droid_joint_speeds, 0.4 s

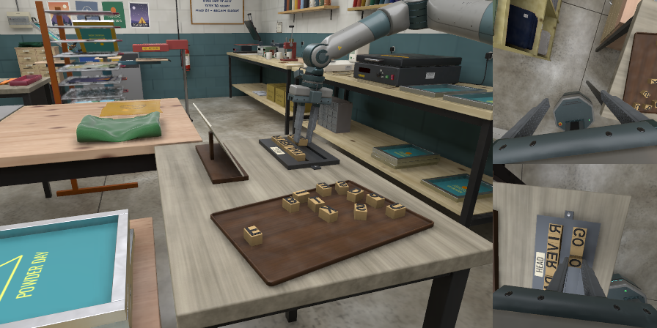R joints 61 119 -87 95 -77 59 -93, 213 -813 36, 11 -5 -99, -91 40 -12, 31. L joints 101 3 -82 85 -80 99 -97, 565 -99 219, 0 0 -100, 0 -100 0, 128. Torso joints 682. Base. Camera 1047 -86 361, -59 -72 -35, -77 64 -1

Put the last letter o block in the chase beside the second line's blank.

[-0.11, -0.16, 0.11, -0.19, 0.05, 0.28, -0.03, 0.99, 0.00, 0.00, 0.00, 0.00, 0.00, 0.00, 0.00, 0.00, 0.000, 0.000, 0.000, 0.000]
